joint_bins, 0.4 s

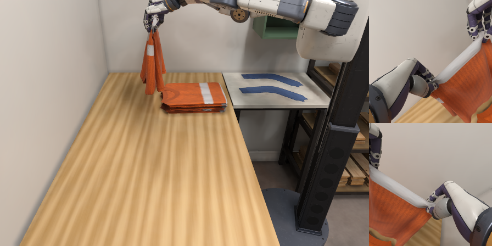R joints 70 15 -14 42 48 -63 -25, 825 -231 1237, 24 22 -95, 88 36 31, 2, tips 11 35 124, 22 49 125, 10 54 127, -13 50 123, -27 49 109. L joints 100 2 -108 58 55 -53 78, 770 -46 1237, 30 -5 -95, -95 -2 -30, 2, tips 21 -31 124, 22 -50 126, 3 -46 125, -12 -47 122, -28 -49 109. Torso joints 884. Base. Camera 288 1237 1570, 21 -83 -52, -97 -25 1

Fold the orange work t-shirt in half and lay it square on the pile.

119 128 132 129 133 137 118 0 128 128 128 128 128 128 128 128 128 128 128 128 128 128 128 121 126 125 128 116 129 140 0 128 128 128 128 128 128 128 128 128 128 128 128 128 128 128 128 128 128 128
